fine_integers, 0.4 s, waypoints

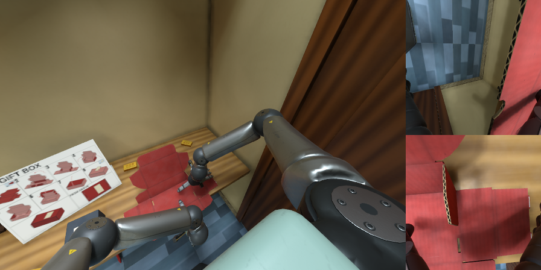R 520 -231 806, 34 -6 -94, 0 -100 6, 126, tips 0 -101 125, 23 102 129, 0 102 129, -23 102 129. L 383 -112 725, 50 -1 -86, 86 0 50, 126, tips 0 104 124, 23 -102 128, 0 -102 128, -23 -102 128. Base. Camera 124 -44 1549, 64 -39 -66, -52 -86 0
51994,-23130,80599,30334,108,5338,12610,0,-10107,12542,2303,10212,12871,0,10232,12870,-2303,10220,12859,38341,-11216,72490,19195,19233,5090,12610,0,10353,12405,2303,-10237,12846,0,-10238,12846,-2303,-10239,12845,0,0,0

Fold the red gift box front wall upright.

52387,-22727,77785,30358,120,5348,12610,0,-10238,12407,2303,10206,12884,0,10233,12893,-2303,10187,12872,38322,-10922,72179,19861,19680,4483,12610,0,7759,13998,2303,-10194,12856,0,-10195,12856,-2303,-10195,12856,-3,-9,3
